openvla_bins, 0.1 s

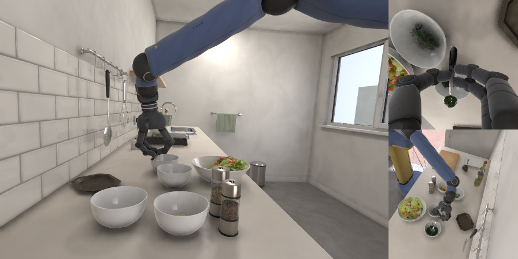R -150 97 819, 8 95 31, -98 2 19, 2, tips 0 -15 159, 15 10 160, -15 9 160. Camera 291, 5 -99 -10

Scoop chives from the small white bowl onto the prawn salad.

128 128 128 128 128 128 0 128 128 128 128 128 128 128 128 128
